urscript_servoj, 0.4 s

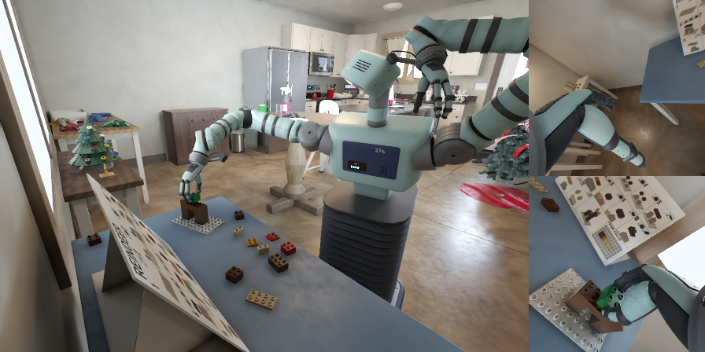R joints 51 104 -39 100 105 -48 28, 571 -454 835, 2 1 -100, 100 10 2, 26, tips 13 20 104, 20 58 105, 6 58 105. L joints 170 72 -82 123 -122 154 -129, 330 151 1136, 0 0 -100, -82 -57 0, 81, tips 13 10 103, 18 -89 104, 3 -90 105. Torso joints 104. Base. Camera 1060 188 1194, -77 -54 -34, -58 82 0
servoj([0.8837, 1.8076, -0.6876, 1.7477, 1.8398, -0.8436, 0.4816]) # right
rq_move(174) # right
set_thumb([0.013, 0.020, 0.104]) # right
set_index([0.020, 0.058, 0.105]) # right
set_middle([0.006, 0.058, 0.105]) # right
servoj([2.9641, 1.2566, -1.4261, 2.1552, -2.1318, 2.6961, -2.2459]) # left
rq_move(0) # left
set_thumb([0.013, 0.010, 0.103]) # left
set_index([0.018, -0.089, 0.104]) # left
set_middle([0.003, -0.090, 0.105]) # left
set_torso([0.104])
set_base([0.000, 0.000, 0.0000])

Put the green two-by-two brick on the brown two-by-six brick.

servoj([0.8815, 1.7995, -0.6929, 1.7467, 1.8086, -0.8448, 0.5025]) # right
rq_move(221) # right
set_thumb([0.016, 0.046, 0.094]) # right
set_index([0.019, 0.046, 0.101]) # right
set_middle([0.005, 0.045, 0.100]) # right
set_base([0.000, 0.000, -0.0001])
